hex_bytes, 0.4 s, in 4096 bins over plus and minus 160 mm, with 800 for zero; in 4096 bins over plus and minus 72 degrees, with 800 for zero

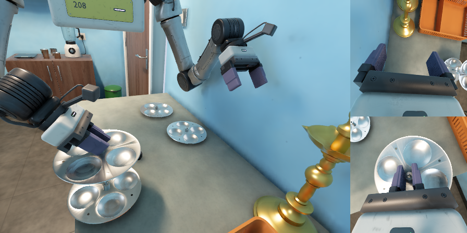R -154 258 309, 69 71 15, 21 0 -98, 17. L 215 122 450, 33 70 -64, -89 0 -46, 94. Camera 448, 4 48 88, 100 -9 0

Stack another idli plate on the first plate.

7B9806848800800800FF6800800800800800800000
